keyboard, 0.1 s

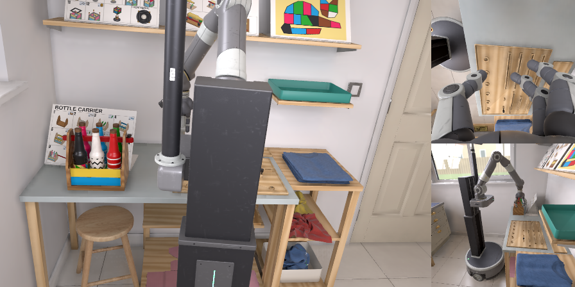R -108 570 1472, 1 100 5, -12 -5 99, 50, tips 0 -47 178, 30 57 178, 0 26 178, -30 57 178. Base. Camera 814, 3 38 92, 100 -9 0

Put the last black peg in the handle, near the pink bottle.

> d22 f7 w4 x1
